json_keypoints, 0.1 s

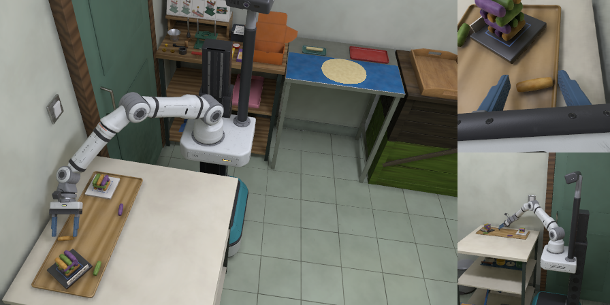R 730 -429 866, 79 15 -59, 19 -98 0, 68. Base. Camera 1472 268 2180, -70 -8 -71, -16 99 5
{"arm": {"points": [635.2, -447.0, 936.5, 722.1, -385.5, 865.8, 738.5, -472.1, 865.5]}, "base": [0.0, 0.0, 0.000]}

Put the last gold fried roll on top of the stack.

{"arm": {"points": [637.7, -447.1, 931.0, 726.3, -394.0, 860.3, 739.5, -463.9, 860.2]}, "base": [-0.1, 0.0, 0.001]}
